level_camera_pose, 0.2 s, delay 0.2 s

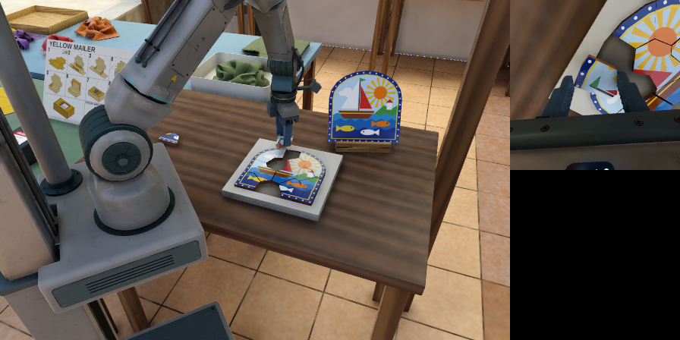R 61 618 940, 0 100 0, 27 0 -96, 53. Base. Camera 690, -2 62 79, 100 3 0
R515654485500600500527500404053 B500500500

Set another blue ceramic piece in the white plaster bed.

R521659479500600500521500402042
